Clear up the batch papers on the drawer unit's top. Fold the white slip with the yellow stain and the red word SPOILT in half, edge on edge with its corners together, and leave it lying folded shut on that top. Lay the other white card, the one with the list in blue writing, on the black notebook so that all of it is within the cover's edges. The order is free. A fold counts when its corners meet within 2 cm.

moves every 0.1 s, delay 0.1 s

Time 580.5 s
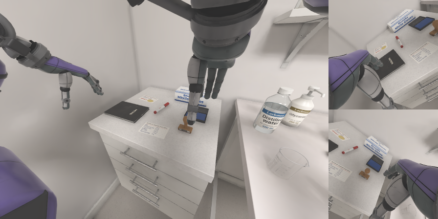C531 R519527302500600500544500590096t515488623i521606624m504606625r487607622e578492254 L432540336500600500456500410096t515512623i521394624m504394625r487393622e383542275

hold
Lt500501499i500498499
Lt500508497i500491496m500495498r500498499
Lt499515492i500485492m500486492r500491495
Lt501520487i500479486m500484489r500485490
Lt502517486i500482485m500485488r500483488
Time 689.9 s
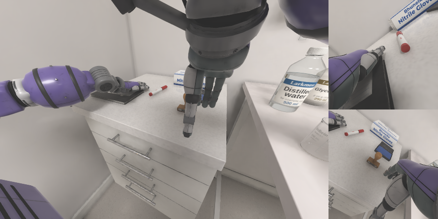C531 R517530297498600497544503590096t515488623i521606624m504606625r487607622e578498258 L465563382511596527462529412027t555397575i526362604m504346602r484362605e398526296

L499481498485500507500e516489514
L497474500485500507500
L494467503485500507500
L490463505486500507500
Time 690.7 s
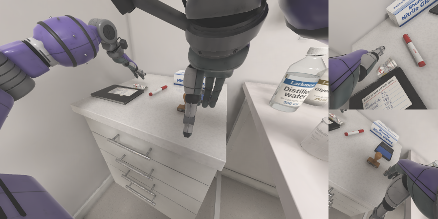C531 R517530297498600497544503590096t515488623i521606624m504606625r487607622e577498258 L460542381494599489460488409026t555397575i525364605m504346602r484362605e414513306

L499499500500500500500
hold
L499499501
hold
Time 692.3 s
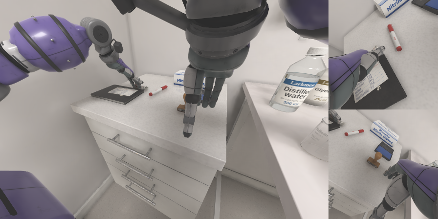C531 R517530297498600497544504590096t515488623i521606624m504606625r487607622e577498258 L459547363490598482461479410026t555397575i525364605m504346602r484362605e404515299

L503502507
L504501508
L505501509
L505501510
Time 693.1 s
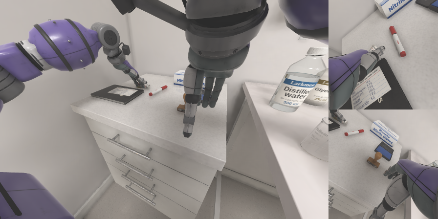C531 R517530297498600497544503590096t515488623i521606624m504606625r487607622e577498258 L462548371490598481461479410026t555397575i525364605m504346602r484362605e410514303

L502500504
L499496498
L496491494e496502498
L495486495
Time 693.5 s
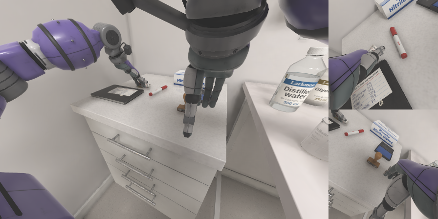C531 R517530297498600497544503590096t515488623i521606624m504606625r487607622e577498258 L462546371490598482461479410026t555397575i525364605m504346602r484362605e410514303

L494483499
L491481510
L487484521
L484491531
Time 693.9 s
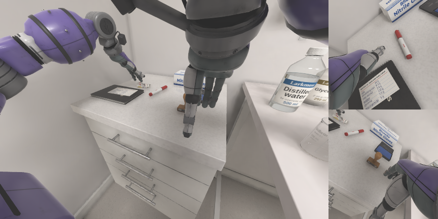C531 R517530297498600497544503590096t515488623i521606624m504606625r487607622e578498258 L458539375490598482461479410026t555397575i525364605m504346602r484362605e413511304

L483497534
L489500522
hold
hold
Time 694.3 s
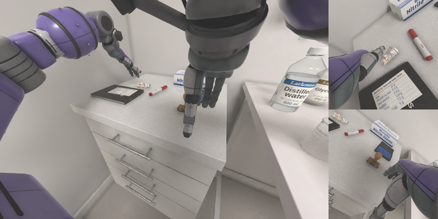C531 R517530297498600497544503590096t515488623i521606624m504606625r487607622e577498258 L453538384490598481461479410026t555397575i525364605m504346602r484362605e420509308

L500500500
L502500501500498500500
L511500501499492500500
L521501502498486501500
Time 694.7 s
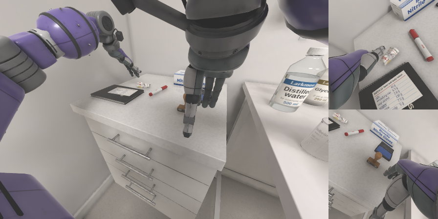C531 R517530297498600497544503590096t515488623i521606624m504606625r487607622e578498258 L455538384491598480466479409026t555397575i525364605m504346602r484362605e421509308

L526503503498482501500
L527505504498482500500
L529509505499482500500
L528513504500483500500
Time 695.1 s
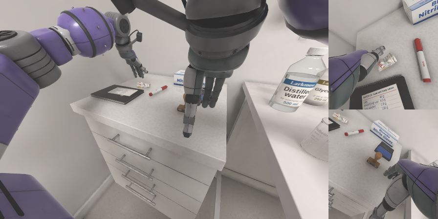C531 R517530297498600497544503590096t515488623i521606624m504606625r487607622e578498258 L467540386497597476491476403026t555397575i525364605m504346602r484362605e430507311

L519515502500489500500
L506515499
L500513496
L500511495e490509499
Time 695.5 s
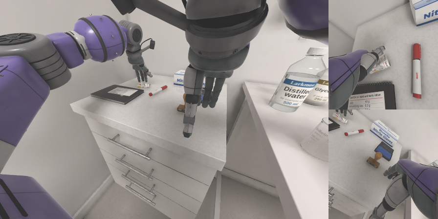C531 R517530297498600497544503590096t515488623i521606624m504606625r487607622e578498258 L472547385499597476501476403026t555397575i525364605m504346602r484362605e432509312

L500509495501500500500
L500508496502500500500
L500507497502500500500
L500507499502500500500
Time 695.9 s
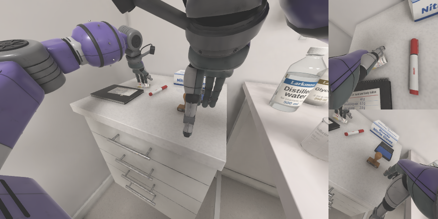C531 R517530297498600497544503590096t515488623i521606624m504606625r487607622e578498258 L472550384499598478501478402026t555397575i525364605m504346602r484362605e428511312

L500507500503500500500
L500507499504500500500
L499506499504500500500
L500505500502500500500
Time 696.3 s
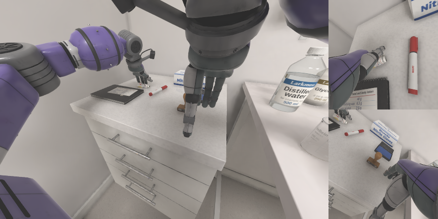C531 R517530297498600497544503590096t515488623i521606624m504606625r487607622e577498258 L472553384499599484501484401027t555397575i525363605m504346602r484362605e424512311

hold
hold
hold
L499504499501500500500
L499507498503500500500
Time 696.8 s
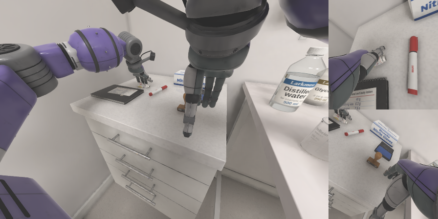C531 R517530297498600497544503590096t515488623i521606624m504606625r487607622e577498258 L472553384499599487501487401027t555397575i525363604m504346602r484362605e423512310

L499509498504500500500
L500510498505500500500
L499510498505500500500
L499510498505500500500
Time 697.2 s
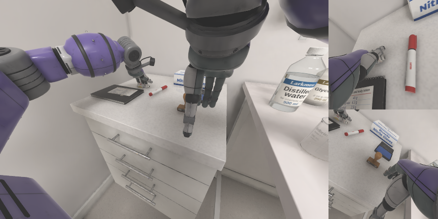C531 R517530297498600497544503590096t515488623i521606624m504606625r487607622e577498258 L472556383499600497501497400027t555397575i525361603m504346602r484361603e418514308

L499510498505500500500
L500510498504500500500
L500510499504500500500
L500510499504500500500
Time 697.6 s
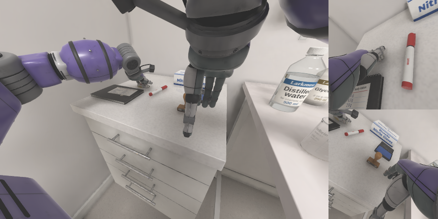C531 R517530297498600497544503590096t515488623i521606624m504606625r487607622e577498258 L472558383499600507501507400028t555397575i525361602m504346602r484360603e415516307

L499508499502500500500
hold
hold
hold
L500507500500499501500
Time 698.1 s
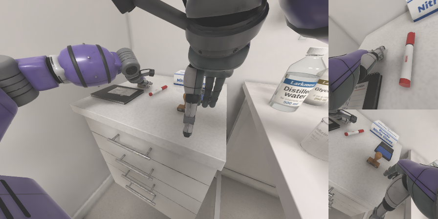C531 R517530297498600497544503590096t515488623i521606624m504606625r487607622e577498258 L472559383499599511501511401028t555397575i525361602m504346601r484360603e413517306

L500509500503499501500
L499510500504500500500
L499510500505500500500
L499510500505500500500
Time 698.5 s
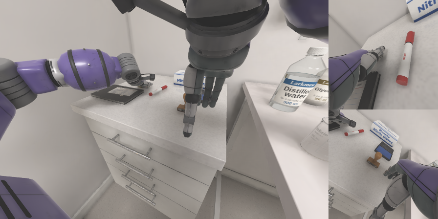C531 R517530297498600497544503590096t515488623i521606624m504606625r487607622e577498258 L472561384499598520501520402028t555397575i525361602m504346601r484360603e411518306

L499509501504500500500
L499509501504500500500
L500508500503500500500
L500507500501500500500
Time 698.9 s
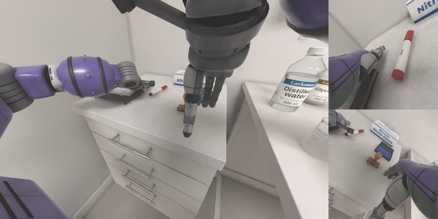C531 R517530297498600497544503590096t515488623i521606624m504606625r487607622e577498258 L472563384499596529501529404028t555397575i525361602m504346601r484360603e410520305

L500507501500500500500
hold
L499505500
hold
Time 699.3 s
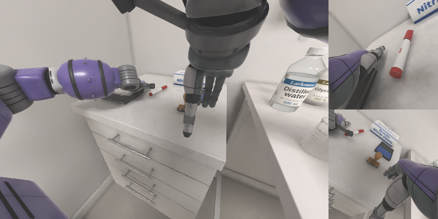C531 R517530297498600497544503590096t515488623i521606624m504606625r487607622e577498258 L472564385499595531501531405028t555397575i525361602m504346601r484360603e410520305

hold
L500506500
L500506499497500500500
L499507499
L499507499496500501500
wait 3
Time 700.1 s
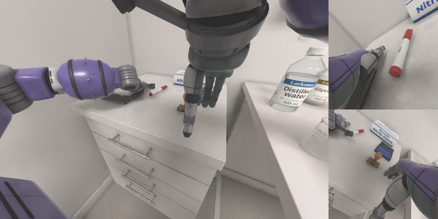C531 R517530297498600497544503590096t515488623i521606624m504606625r487607622e577498258 L472564384499595530501530405029t555397575i525360601m504346601r484359602e410520305

L499502500493499500500
L499496500489500500500
L499491502486500500500
L499487503485500500500
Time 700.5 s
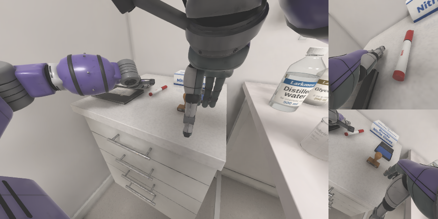C531 R517530297498600497544503590096t515488623i521606624m504606625r487607622e577498258 L472561384499598519501519402028t555397575i525361602m504346602r484360603e412518306

L500481503484500500500
L500476502484500500500
L498471501486503500500
L493468500488506500500e512489503
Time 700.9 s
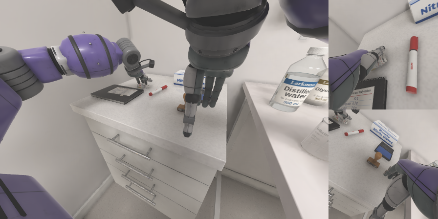C531 R517530297498600497544503590096t515488623i521606624m504606625r487607622e577498258 L472551384499600497499497400026t555397575i525364605m504346602r484362605e418511308

L486468498490509501500e507492501
L485477498492509501500
L491489499
L498498500500502500500
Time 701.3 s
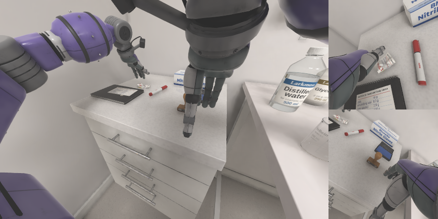C531 R517530297498600497544503590096t515488623i521606624m504606625r487607622e577498258 L467542383497599486488485402026t555397575i525364605m504346602r484362605e421509308

hold
hold
L488493499497506501500
L479487498495511501500
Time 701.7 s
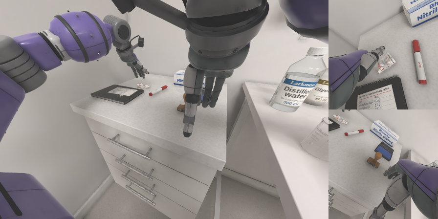C531 R517530297498600497544503590096t515488623i521606624m504606625r487607622e577498258 L465540383496599485484484403026t555397575i525364605m504346602r484362605e420509308

L484490498496508500500
L494497499
hold
hold
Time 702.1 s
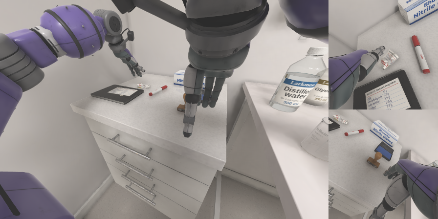C531 R517530297498600497544503590096t515488623i521606624m504606625r487607622e577498258 L460538382495598482477481405026t555397575i525364605m504346602r484362605e420508307

Li501494493r501506505
Lr501511508
Li501494493
hold
hold
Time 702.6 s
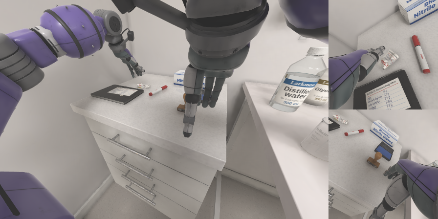C531 R517530297498600497544503590096t515488623i521606624m504606625r487607622e577498258 L460538382495598482477481404029t555397575i526358598m504346602r485373612e420508307

hold
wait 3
L510503493500497500500
L520507486500493500500
L523508484501491500500
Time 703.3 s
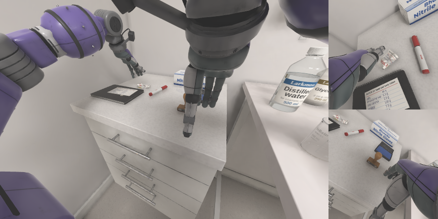C531 R517530297498600497544503590096t515488623i521606624m504606625r487607622e578498258 L464539380495598482481481404030t555397575i526357597m504346602r485373613e419508307

L519509487502492500500
L512510491501495500500
L506510496
L502509499
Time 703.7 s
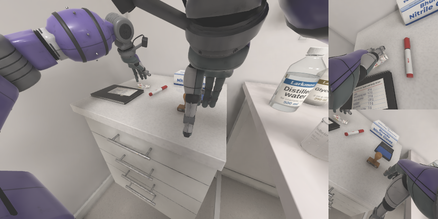C531 R517530297498600497544503590096t515488623i521606624m504606625r487607622e577498258 L470543375497599483490483402030t555397575i526357597m504346602r485373613e418508307

L500508500
L500505503
L500502506
L500500509
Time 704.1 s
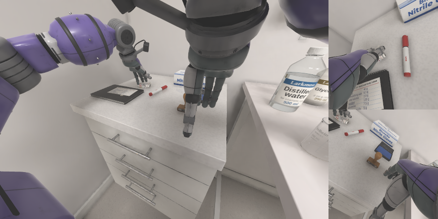C531 R517530297498600497544503590096t515488623i521606624m504606625r487607622e578498258 L471546376497598483490483402030t555397575i526357597m504346602r485373613e419509307

L500501508
L501502505
L500504501
L499505498
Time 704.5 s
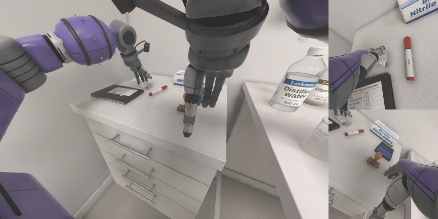C531 R517530297498600497544503590096t515488623i521606624m504606625r487607622e577498258 L471546379497598483490482402030t555397575i526357597m504346602r485373613e420509308

L498505497
L499503498
hold
hold
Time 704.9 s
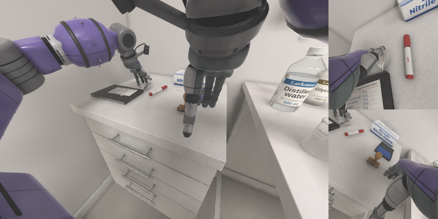C531 R517530297498600497544503590096t515488623i521606624m504606625r487607622e577498258 L470548378497598483490483402030t555397575i526357597m504346602r485373613e419510308

L500498501
L500496501
L500495500
L500496500
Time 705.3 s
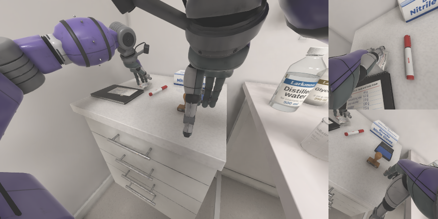C531 R517530297498600497544503590096t515488623i521606624m504606625r487607622e577498258 L470546378497598483490483402030t555397575i526357597m504346602r485373613e419509308

L500495500
L499494500
L497493500500501500500
hold
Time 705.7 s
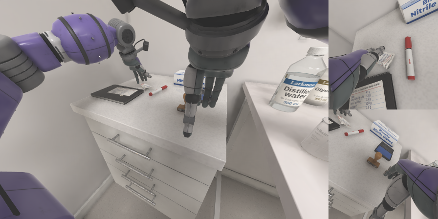C531 R517530297498600497544503590096t515488623i521606624m504606625r487607622e577498258 L470544378497598483489483402030t555397575i526357597m504346602r485373613e420508307

L499499500500501500500
hold
hold
Li499506507r499489492
hold
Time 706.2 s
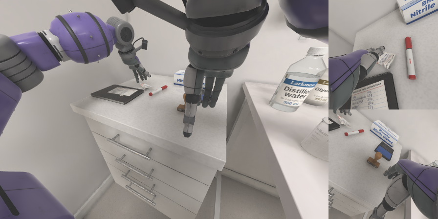C531 R517530297498600497544503590096t515488623i521606624m504606625r487607622e577498258 L469544378497598483488483402030t555397575i526357597m504346602r485373613e419508307

Li499506507
hold
hold
hold
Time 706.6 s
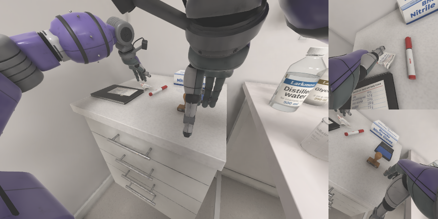C531 R517530297498600497544503590096t515488623i521606624m504606625r487607622e577498258 L469544378497598483488483402026t555397575i525364605m504346602r484362605e419508307

hold
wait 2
L504498500500502507500
L507496500500504514500
L507499499500505516500
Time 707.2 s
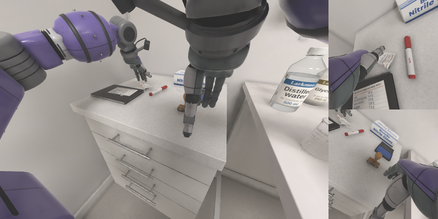C531 R517530297498600497544503590096t515488623i521606624m504606625r487607622e577498258 L471543378486598483487481403026t555397575i525364605m504346602r484362605e424506308

L503504497501506516500
L500508497502506516500
L500509497503505516500
L501510498503502512500
